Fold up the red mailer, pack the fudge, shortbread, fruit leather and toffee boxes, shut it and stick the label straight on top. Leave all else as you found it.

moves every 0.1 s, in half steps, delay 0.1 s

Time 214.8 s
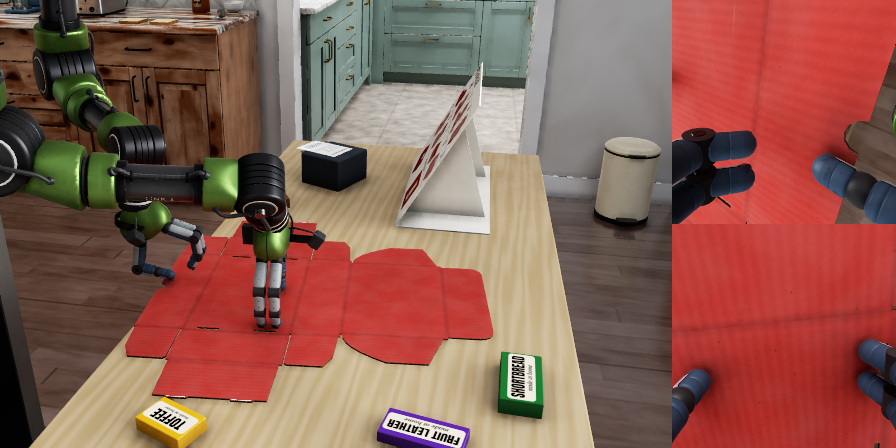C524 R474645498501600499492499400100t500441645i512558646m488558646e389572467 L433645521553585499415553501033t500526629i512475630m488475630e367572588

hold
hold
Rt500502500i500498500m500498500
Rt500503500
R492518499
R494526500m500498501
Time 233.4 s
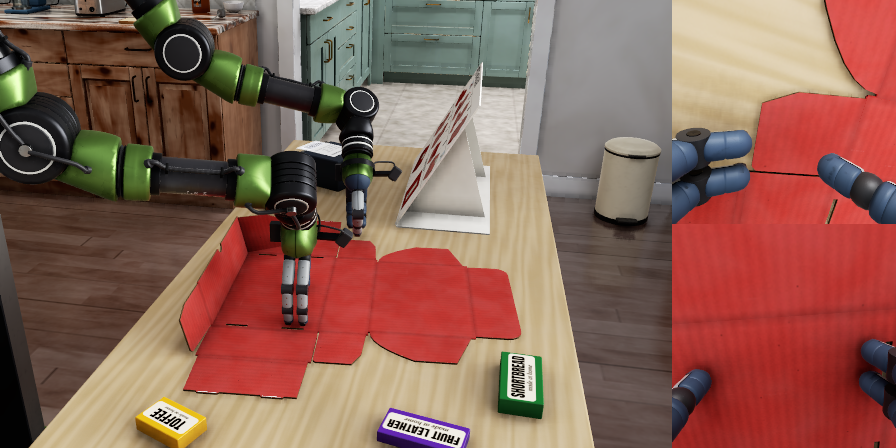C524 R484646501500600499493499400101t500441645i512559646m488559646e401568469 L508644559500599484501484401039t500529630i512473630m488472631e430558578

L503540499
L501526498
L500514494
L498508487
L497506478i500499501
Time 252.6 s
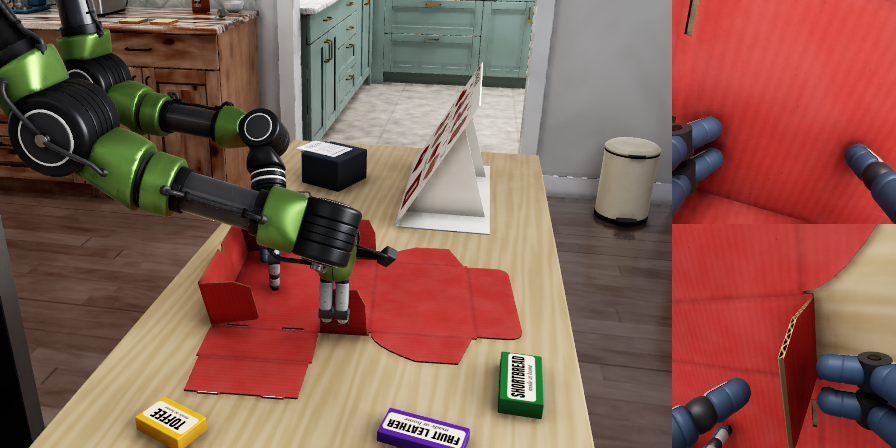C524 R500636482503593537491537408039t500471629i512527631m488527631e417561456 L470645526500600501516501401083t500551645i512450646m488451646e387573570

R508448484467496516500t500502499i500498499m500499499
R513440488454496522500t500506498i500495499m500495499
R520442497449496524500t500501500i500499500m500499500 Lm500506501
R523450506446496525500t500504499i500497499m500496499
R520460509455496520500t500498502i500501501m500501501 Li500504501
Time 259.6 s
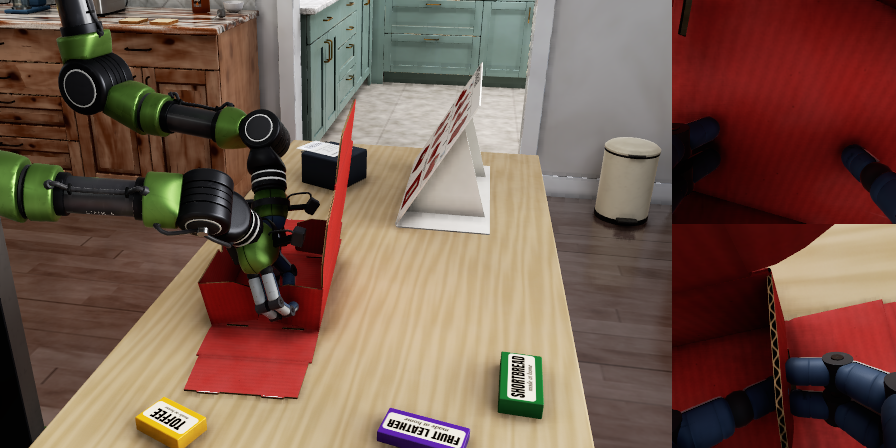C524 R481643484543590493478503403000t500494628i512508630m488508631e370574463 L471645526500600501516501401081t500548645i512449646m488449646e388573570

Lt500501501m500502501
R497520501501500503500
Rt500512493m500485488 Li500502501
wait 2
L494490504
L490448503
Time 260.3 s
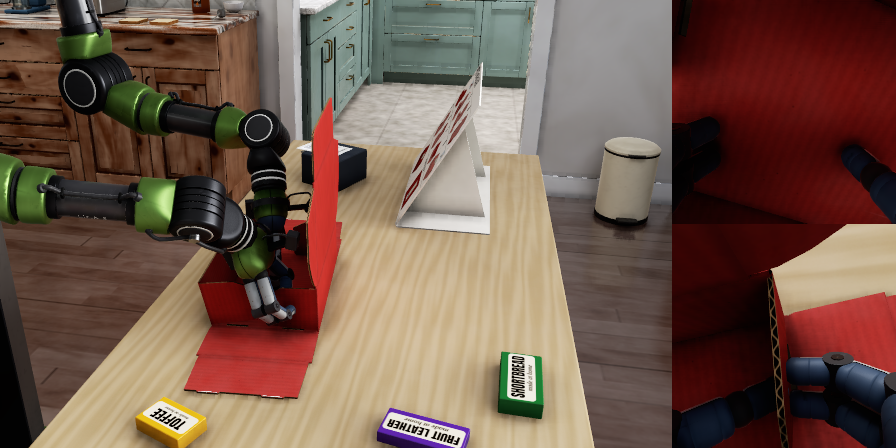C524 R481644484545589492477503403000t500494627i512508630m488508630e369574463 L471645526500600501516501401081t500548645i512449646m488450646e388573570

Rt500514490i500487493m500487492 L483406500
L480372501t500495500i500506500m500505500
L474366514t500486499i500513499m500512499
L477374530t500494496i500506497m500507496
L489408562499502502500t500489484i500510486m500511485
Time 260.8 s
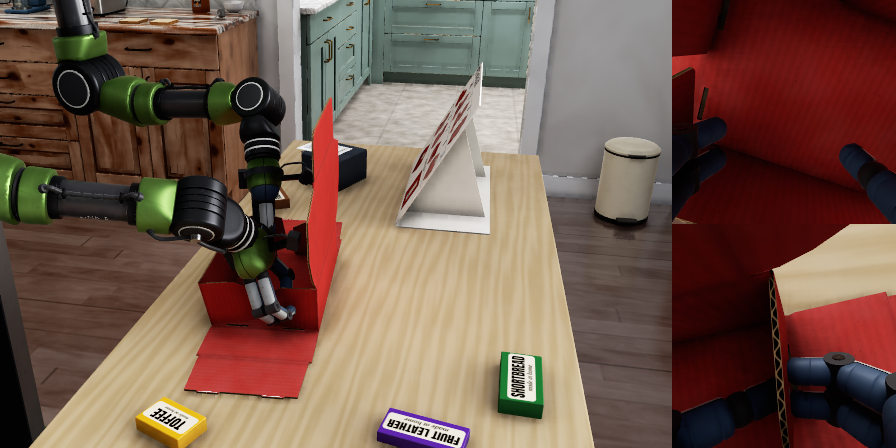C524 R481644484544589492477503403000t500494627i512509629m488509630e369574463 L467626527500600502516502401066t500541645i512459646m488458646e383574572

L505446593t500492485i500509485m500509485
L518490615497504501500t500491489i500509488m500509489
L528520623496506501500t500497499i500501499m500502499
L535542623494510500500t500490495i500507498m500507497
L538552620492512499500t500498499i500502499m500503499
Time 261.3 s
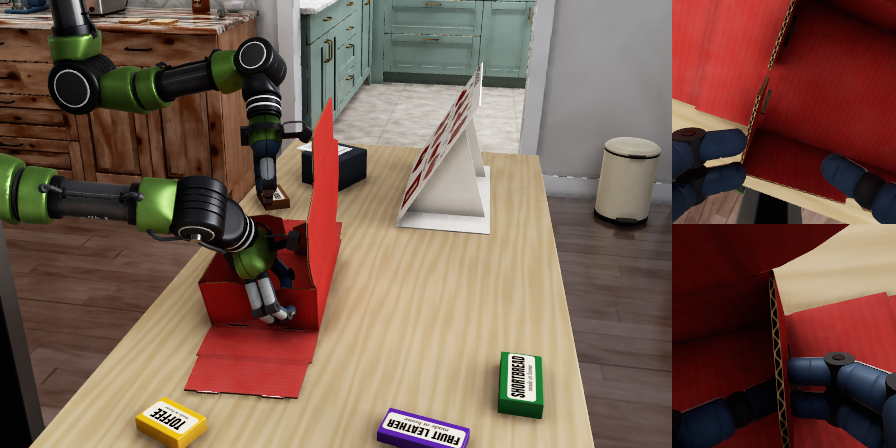C524 R481644484544589492477503403000t500495626i512509629m488509630e369574463 L468619543499600500515500401044t500531630i512470632m488470632e382574573

L540556620492516499500t500499499m500501499
L540556619490518499500i500500499m500499500
L540560619488522498500
L537562615485524499500
L535572604485524499500
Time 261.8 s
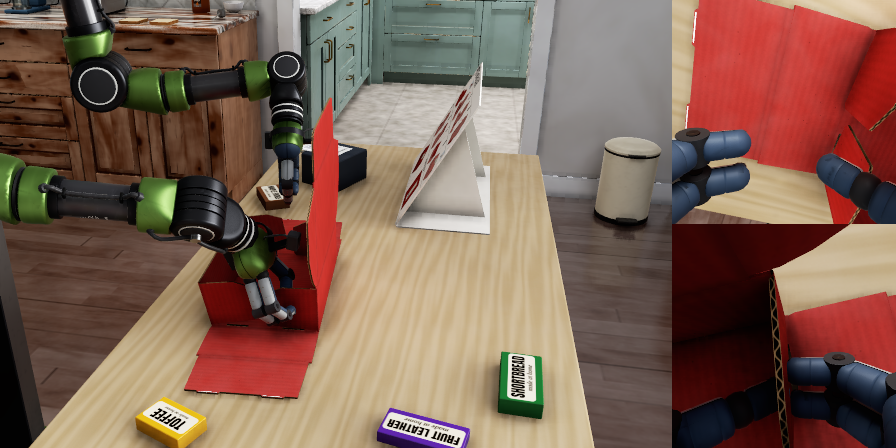C524 R481644484544589492477503403000t500495626i512509629m488509630e369574463 L476629567500600493504493400039t500528630i512472631m488472631e391573575

L528576587485520501500
L518560555489514500500
L509534529
hold
hold
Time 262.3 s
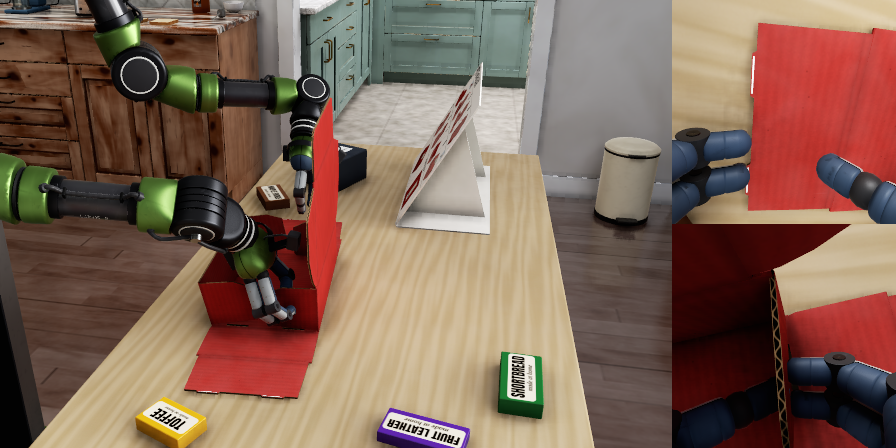C524 R481644484544589492477503403000t500495626i512509629m488509630e369574463 L481642583498599484491484402039t500528630i512472631m488472631e405569582

hold
hold
hold
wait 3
L497520501
L499538502503502499500
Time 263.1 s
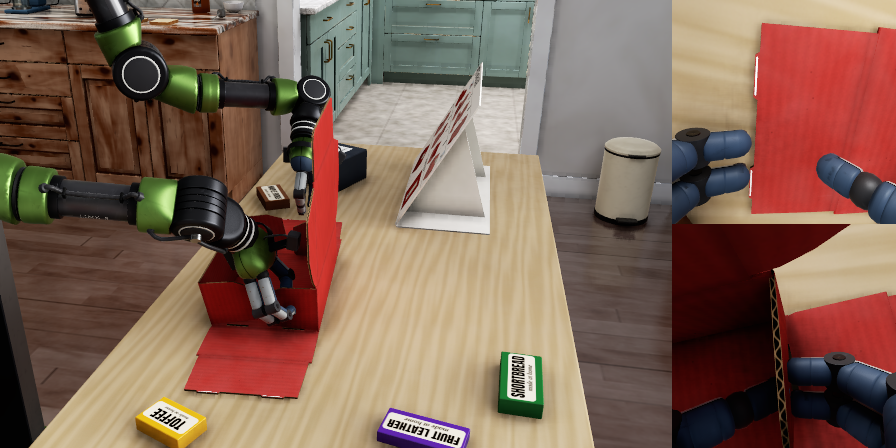C524 R481644484544589492477503403000t500495626i512509629m488509630e369574463 L481642583498599484491484402039t500528630i512472631m488472631e405569582

L499548502
L500542500
L499528497500500500500
L498514493
L497506484
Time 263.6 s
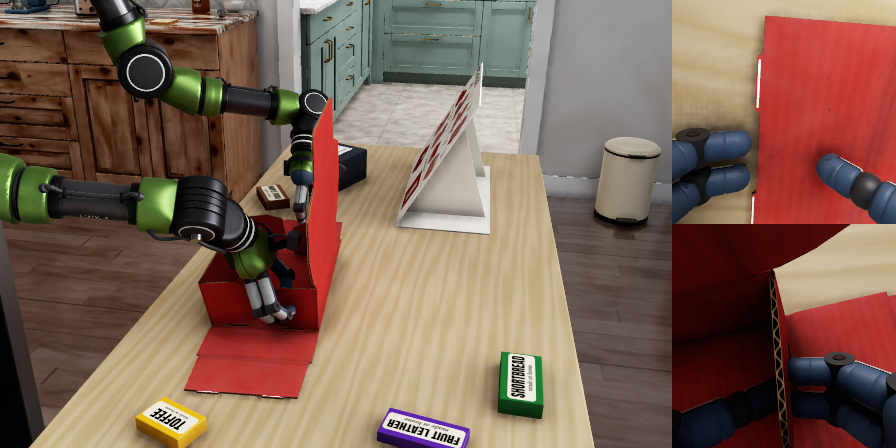C524 R481644484544589492477503403000t500495626i512509629m488509630e369574463 L481649583498599485490485402038t500528630i512473630m488473630e407569583

L496504475m500500501
L495504477
Li500500501
L495502490
L496500492m500503501
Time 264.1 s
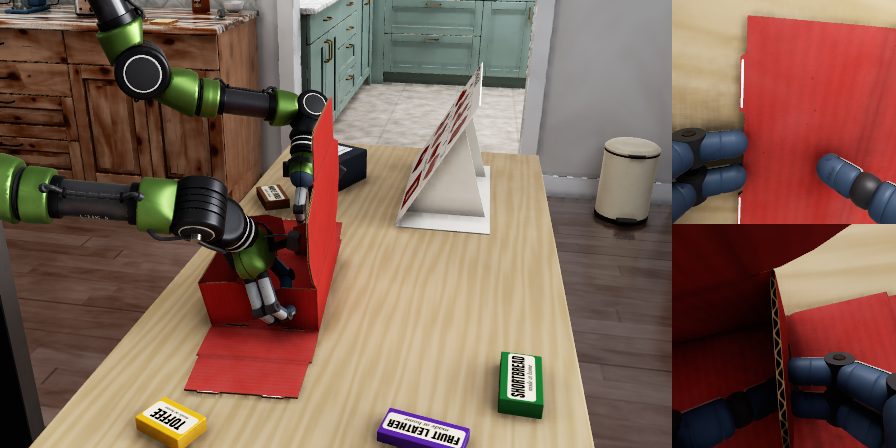C524 R481644484544589492477503403000t500495626i512509629m488509630e369574463 L481649581499599486490486402041t500528630i512470630m488470630e406569582

L496496492
L496492492i500504500m500504500
L496488492i500505500m500505500
L496484492497500501500m500506499
L499474491487500502500i500507499
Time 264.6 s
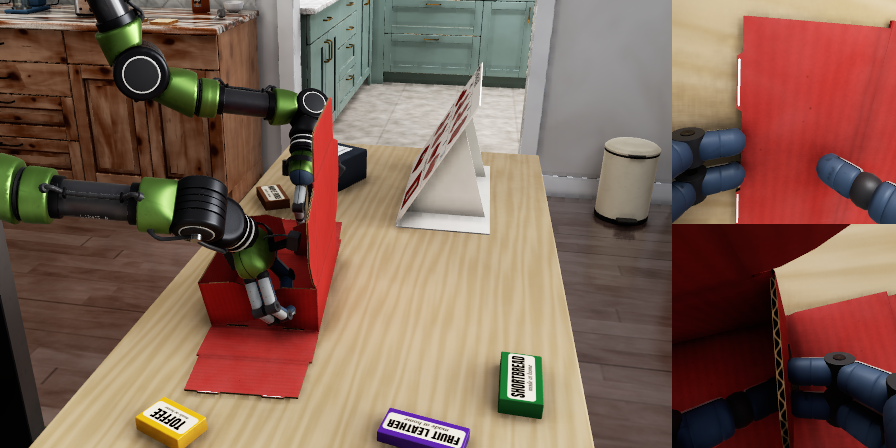C524 R481644484544589492477503403000t500495626i512509629m488509630e369574463 L481648580498599485490485402042t500528630i512469632m488469632e405569582

L499468491473500503500i500507498m500508498
L498462487463500504500i500508497m500508497
L497458484463500504500i500509497m500509497
L497454473471500503500m500510497
L495452462i500509497m500510497
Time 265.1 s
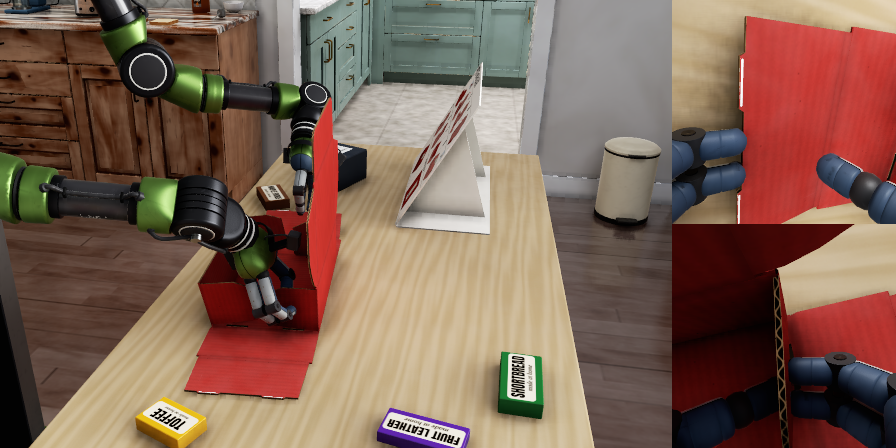C524 R481644484544589492477503403000t500495626i512510629m488509630e369574463 L481640579497594467491467406041t500528630i512470631m488470631e407568584

L493452449i500509497m500510497
L492456438496502501500i500509498
L492470433i500508499m500508499
L492486438
L494516457502500501500i500501502m500501502
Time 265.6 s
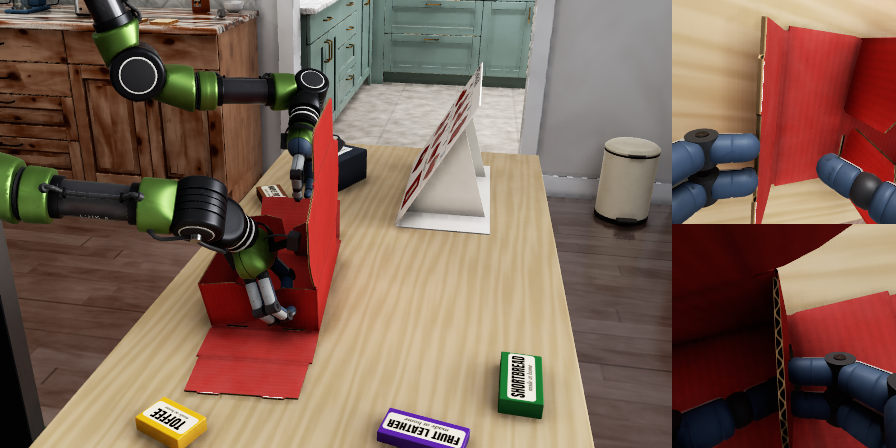C524 R481644484544589492477503403000t500495626i512510629m488509630e369574463 L480632571497593464491464407032t500528630i512479627m488479627e403570582

L497544478506500500500i500497504m500498504
L498566489515500499500i500494505m500494505
L498584489524500498500i500489508m500490508
L496598482530502498500i500485510m500485511
L500576483531502496500i500491504m500490505
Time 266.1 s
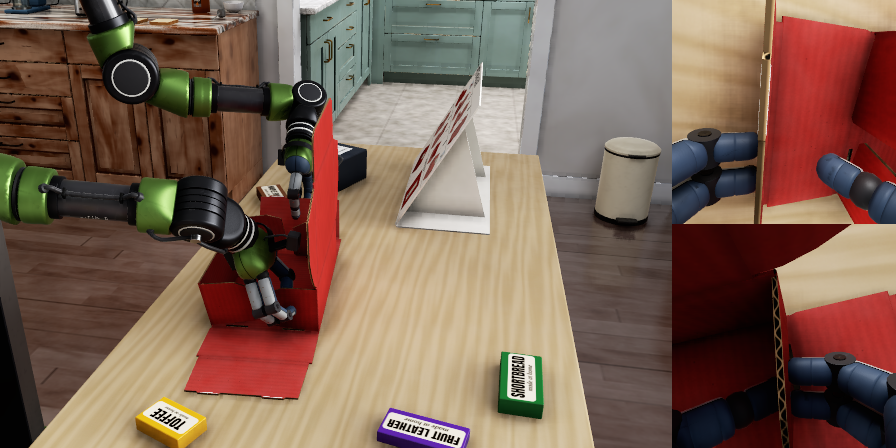C524 R481644484544589492477503403000t500495626i512510629m488509630e369574463 L480641567497596473491473404035t500528630i512476630m488477630e402571579

L495550477522500497500i500494502m500493502
L494528475m500497500
L494514476504500499500i500500499m500501499
L492512480i500503499m500504499
L493504485490500503500i500505499m500506499
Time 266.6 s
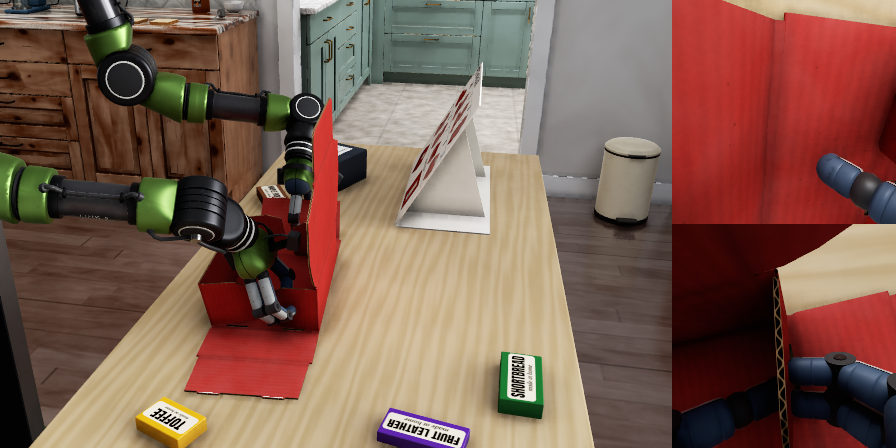C524 R481644484544589492477503403000t500495626i512510629m488509630e369574463 L480647565499599485490485402045t500528630i512466632m488466633e401571577

L493492485480500503500t500499499i500501500m500501500
L497476486473500499500t500496499i500501500m500501500
L497468486472500496500i500501500
L497464484471500492500t500499499i500503499m500503499
L496462482474502489500t500505501i500501499m500501499
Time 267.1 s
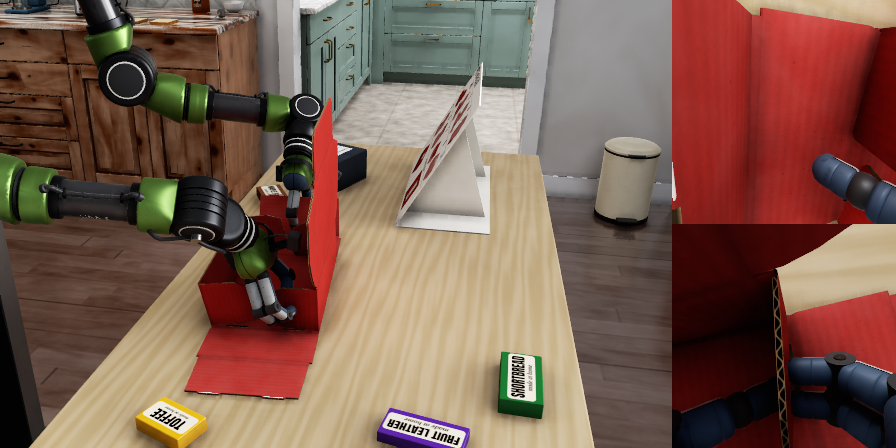C524 R481644484544589492477503403000t500495626i512510629m488509630e369574463 L479644562499596473490473404041t500525629i512467632m488467633e400571578

L494460476479502486500t500509503i500501500m500501500
L493458472486502485500t500509504i500500501m500500501
L492458469493500483500t500507505i500500504m500499504
L492458468496500482500t500506506i500499506m500499507
L492460463499500485500t500505506i500500507m500501507
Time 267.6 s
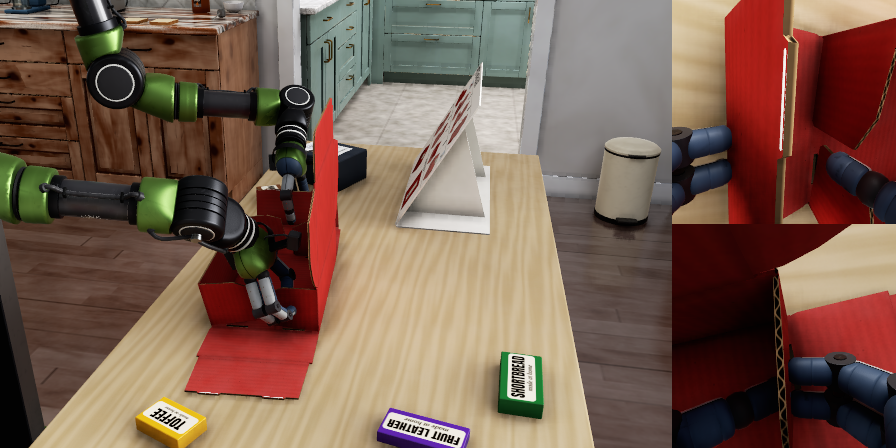C524 R481644484544589492477503403000t500495626i512510629m488509630e369574463 L478637558508593464487465407058t500536633i512460635m488460635e395572577

L493462461500500489500t500504505i500502507m500502508
L494462457502500494500t500504505i500504507m500504508
L493466453503500497500t500504506i500505507m500506509
L495468447505500498500t500504506i500507507m500509509
L494474440507500498500t500504504i500509505
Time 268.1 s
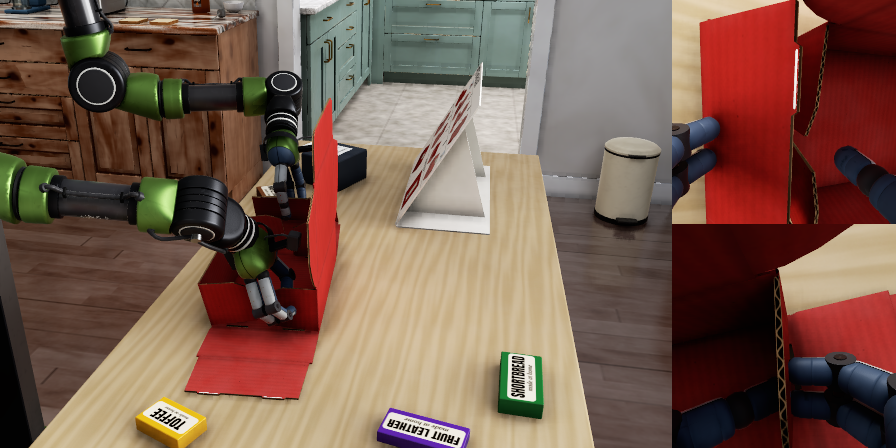C524 R481644484544589492477503403000t500495626i512510629m488509630e369574463 L477628551514594468486470406081t500544643i512448647m488444647e387573574

L493476430509500499500i500512503m500518504
L493474423509500499500i500514502m500521503
L492464423496500501500i500511500m500520501
L491452429483502500500i500500497m500515498
L490462433478504501500i500496496m500510497
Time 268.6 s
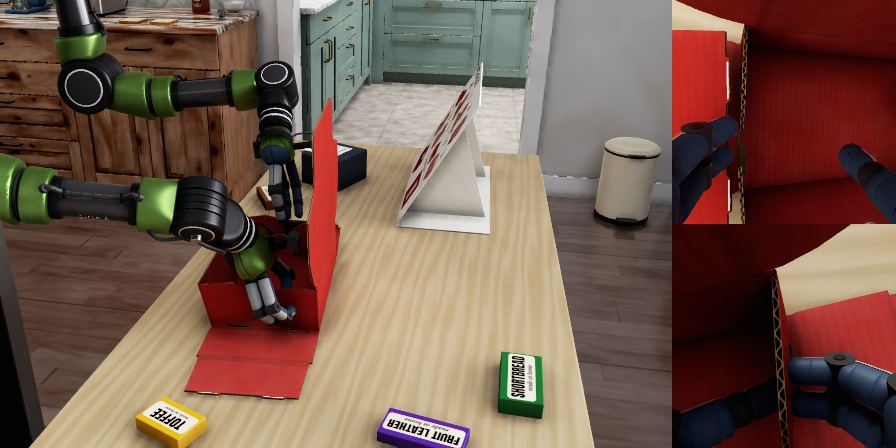C524 R481644484544589492477503403000t500495626i512510629m488509630e369574463 L476622537514594471485473405067t500546645i512461650m488462650e384574573

L492484433i500494497m500497497
L494512440500500500500m500490498
L496528452511498498500
L496526469513496498500
L497518484509498499500m500497499
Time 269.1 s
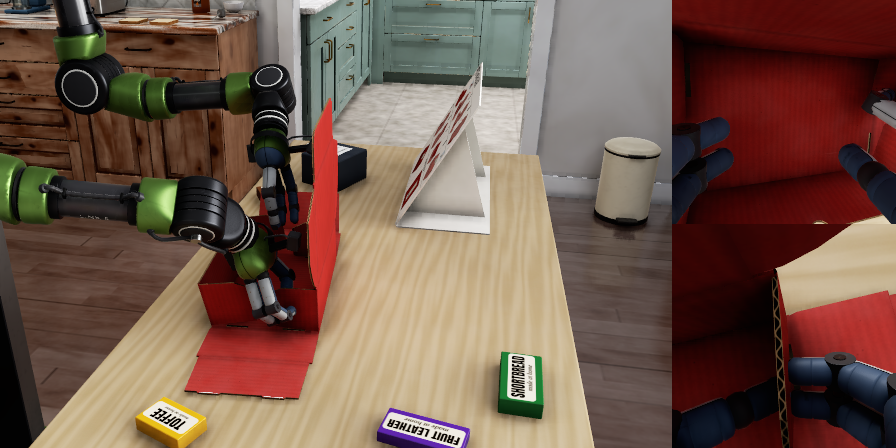C524 R481644484544589492477503403000t500495626i512510629m488509630e369574463 L475622527514594469485471406073t500546645i512455647m488457647e384574572

hold
L501498504498500499500
L501468526487502502500
L505438553473504503500t500495496i500504495m500504495
L507430587466506511500t500495500i500503500m500503500
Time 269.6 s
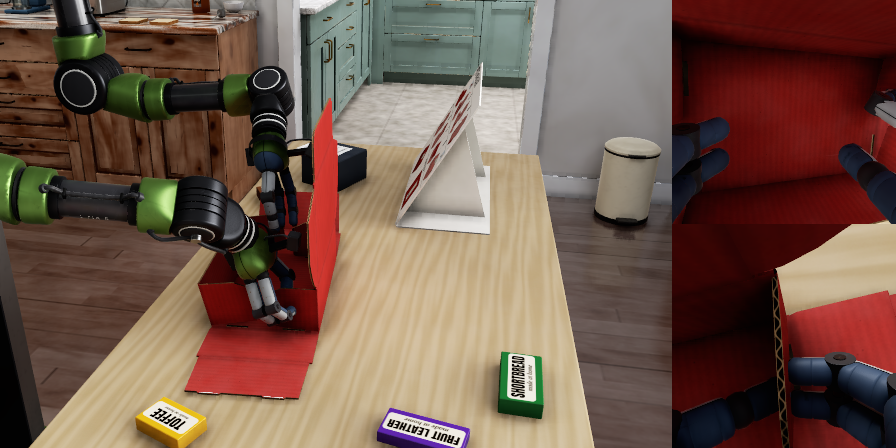C524 R481644484544589492477503403000t500495626i512510629m488509630e369574463 L475620529514593466485468407071t500545645i512457646m488456646e384574573

L508442613467506520500t500486498i500510500m500510500
L511466636473504529500t500497500i500502500m500502500
L515484648478502532500t500491498i500508498m500508498
L523500655485494524500t500487496i500511496m500511496
L531510656491486514500t500505497i500497497m500497497
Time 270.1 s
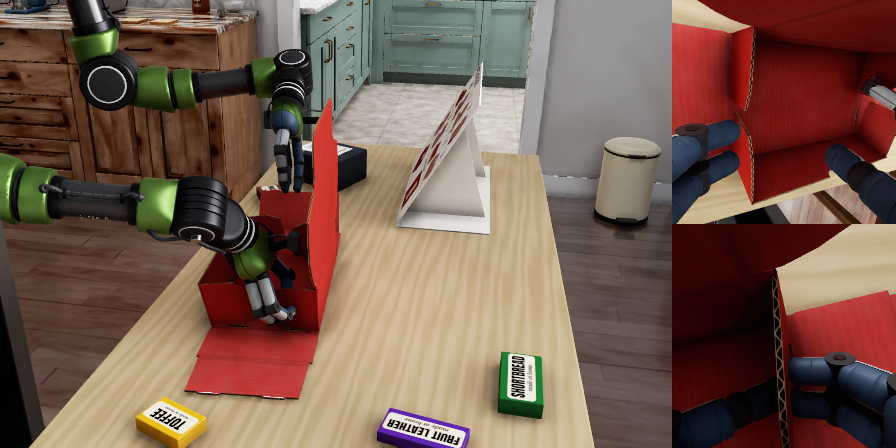C524 R481644484544589492477503403000t500495626i512510629m488509630e369574463 L477613550500586449489450414053t500535643i512464644m488464644e392573576

L537522651497480503500t500504500i500497500m500497500
L540534644499478497500t500512500i500491500m500491500
L533560616503488497500t500506499i500495499m500496499
L523580585504498499500i500497498
L510568548504504501500
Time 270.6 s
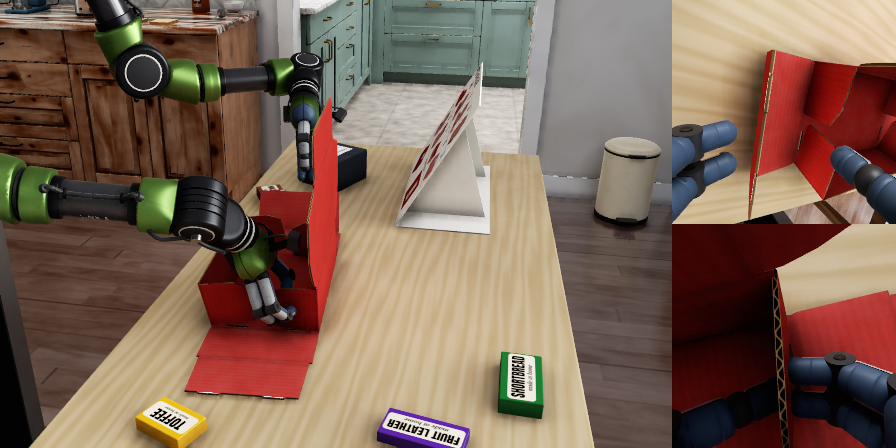C524 R481644484544589492477503403000t500495626i512510629m488509630e369574463 L484619578504584447500446416062t500540641i512461642m488461642e404569585

L503542522
hold
hold
hold
hold
L488506479494500500500t500508505i500493505m500492505
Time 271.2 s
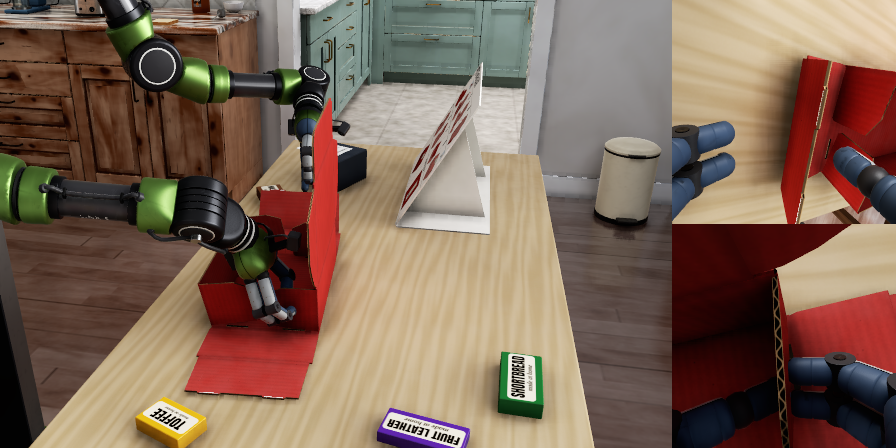C524 R481644484544589492477503403000t500495626i512510629m488509630e369574463 L484626582502585447498447415064t500541640i512460641m488461641e409567589

L478512460489502502500t500504505i500496505m500495505
L471522445484504503500t500508504i500491504m500491504
L472528441482506504500t500505502i500495502
L479536446482510504500
L488542451483512505500
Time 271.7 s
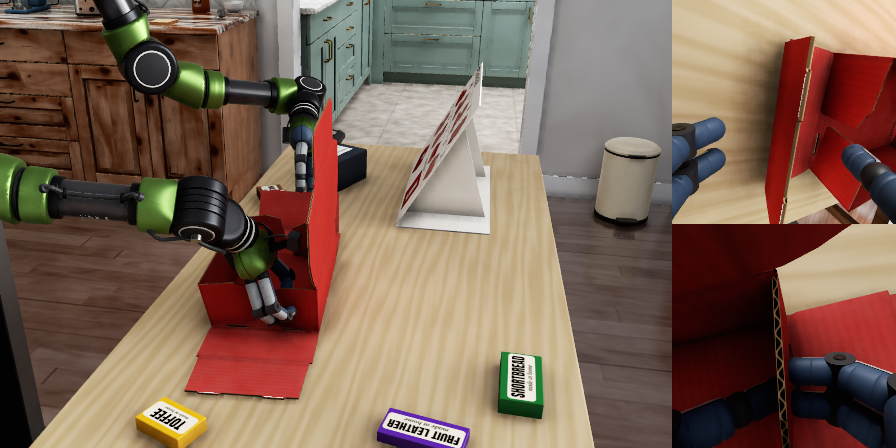C524 R481644484544589492477503403000t500495626i512510629m488509630e369574463 L481629575500581442498442419080t500549645i512452646m488452646e407568587

L493546453486512503500
L495546456489510502500
L497534456
L496520458
L495510460
